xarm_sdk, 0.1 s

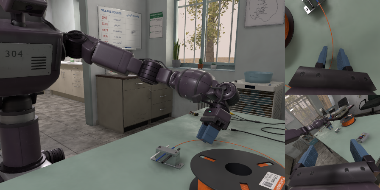R 482 -245 215, 58 81 -7, 76 -57 -33, 94. L 777 350 28, -14 -59 -80, -79 55 -27, 30. Camera 1100 -290 307, -68 71 -19, 72 69 0
right.set_servo_cartesian([482.1, -245.0, 215.0, -101.9, -70.6, -24.3])
right.set_gripper_position(850)
left.set_servo_cartesian([777.3, 349.7, 28.5, -161.6, -32.7, -134.8])
left.set_gripper_position(271)

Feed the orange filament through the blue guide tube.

right.set_servo_cartesian([482.1, -245.0, 215.0, -101.8, -70.6, -24.4])
left.set_servo_cartesian([780.3, 353.4, 27.3, -160.2, -33.7, -137.1])
